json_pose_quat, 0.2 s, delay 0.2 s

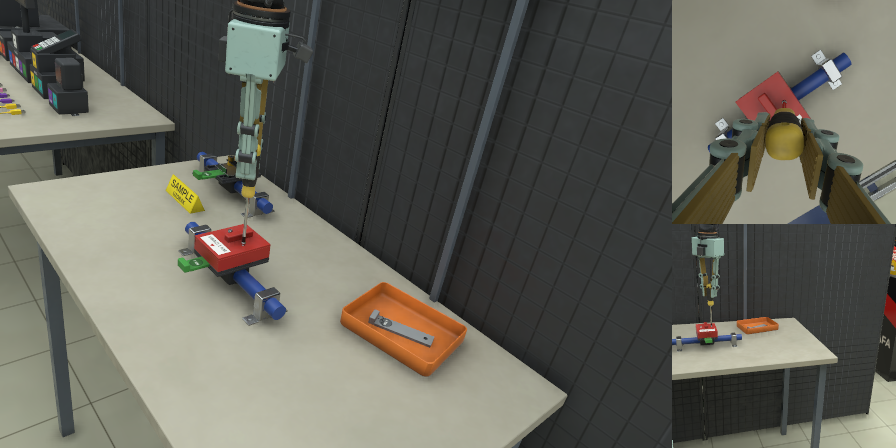R 931 -211 271, 0 0 -100, -57 -82 0, 32. Base. Camera 526 -1027 651, 54 70 -47, 83 -53 16
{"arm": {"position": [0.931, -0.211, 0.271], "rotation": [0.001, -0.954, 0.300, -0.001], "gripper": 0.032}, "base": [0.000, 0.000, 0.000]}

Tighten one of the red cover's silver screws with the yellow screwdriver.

{"arm": {"position": [0.933, -0.210, 0.269], "rotation": [0.002, -0.797, 0.605, 0.000], "gripper": 0.023}}
